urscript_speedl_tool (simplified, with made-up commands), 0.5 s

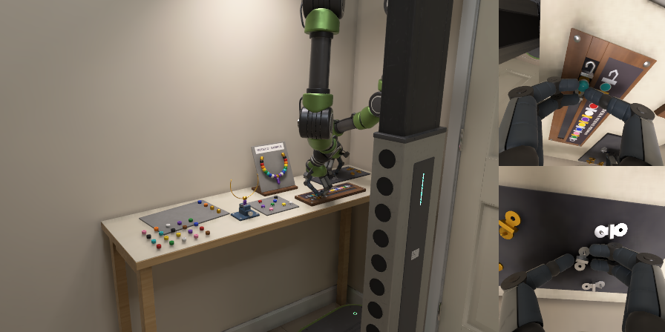R 399 678 2079, 2 100 -5, -71 -2 -70, 20, tips 0 -19 129, 12 18 130, -12 19 131. L 279 660 1769, 13 99 5, -72 6 70, 6, tips 0 12 129, 12 -12 130, -12 -10 130. Base. Camera 1487, 0 29 96, 100 1 0

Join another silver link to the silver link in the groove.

right: speedl(in_tool([0.000, 0.000, 0.002, 0.00, 0.00, 0.00]), a=5)
right: rq_move(212)
right: set_thumb([0.000, -0.002, 0.002])
right: set_index([0.000, 0.000, 0.000])
right: set_middle([0.000, 0.000, 0.000])
left: speedl(in_tool([0.001, 0.000, 0.009, 0.00, 0.00, 0.00]), a=5)
left: rq_move(250)
left: set_thumb([0.000, 0.000, 0.000])
left: set_index([0.000, 0.000, 0.000])
left: set_middle([0.000, 0.000, 0.000])
set_base([0.000, 0.000, 0.000])
